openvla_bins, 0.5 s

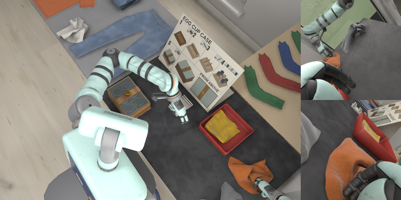R 482 402 1154, 0 40 92, -35 -86 37, 8, tips 13 32 102, 17 51 104, 4 54 104. L 128 80 1182, 3 46 89, -62 -69 38, 44, tips 13 -11 105, 18 -68 105, 4 -68 106. Base. Camera 1228, 0 -43 -90

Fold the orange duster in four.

128 126 128 128 128 128 64 128 126 129 128 130 129 128 129 129 128 128 128 128 128 128 141 128 128 128 128 128 128 128 128 128 128 128 128
